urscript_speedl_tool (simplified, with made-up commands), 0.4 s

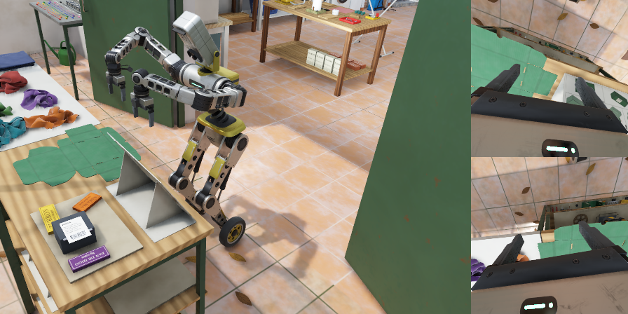R -586 946 2003, 0 100 0, 72 0 -69, 110. L -376 898 1657, 0 100 0, 72 0 -69, 110. Base. Camera 1114, 3 55 84, 100 -6 0

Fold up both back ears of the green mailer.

right: speedl(in_tool([0.002, -0.002, 0.000, 0.00, 0.00, 0.00]), a=5)
right: rq_move(0)
left: speedl(in_tool([0.000, -0.003, 0.000, 0.00, 0.00, 0.00]), a=5)
left: rq_move(0)
set_base([0.170, -0.014, -0.419])
